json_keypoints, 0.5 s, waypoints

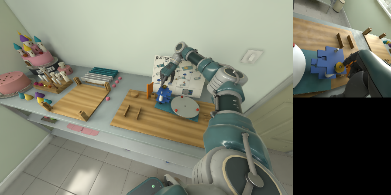R 528 -423 142, -1 0 -100, -12 99 0, 51, tips 15 2 124, 15 92 126, 6 43 74, -10 40 66, -21 39 60. Base. Head -29 46. Camera 124 -44 562, 61 -33 -72, -48 -88 0
{"arm": {"points": [529.3, -423.1, 262.3, 532.6, -458.2, 142.3, 524.1, -387.8, 142.4], "thumb": [15.0, 1.7, 124.2], "index": [15.3, 92.2, 125.6], "middle": [6.5, 43.1, 73.8], "ring": [-9.8, 40.4, 65.9], "little": [-21.5, 38.8, 59.8]}, "base": [0.0, 0.0, 0.000], "head": [-0.501, 0.801]}

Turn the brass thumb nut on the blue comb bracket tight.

{"arm": {"points": [518.6, -455.6, 260.8, 521.9, -490.1, 140.8, 513.6, -421.2, 140.8], "thumb": [14.8, 1.8, 124.0], "index": [15.6, 88.6, 125.3], "middle": [6.5, 43.2, 73.5], "ring": [-9.8, 40.9, 66.0], "little": [-21.2, 39.4, 59.3]}, "base": [0.1, 0.1, 0.002], "head": [-0.499, 0.801]}
